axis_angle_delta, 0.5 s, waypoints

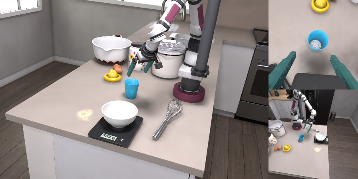R 231 230 175, 38 -38 -84, -65 -76 5, 80. Camera -86 1289 625, 27 -86 -44, -94 -33 8

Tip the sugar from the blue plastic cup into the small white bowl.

position: 0.7 -2.0 -6.1; rotation: -0.26 -0.58 -0.77 12.2
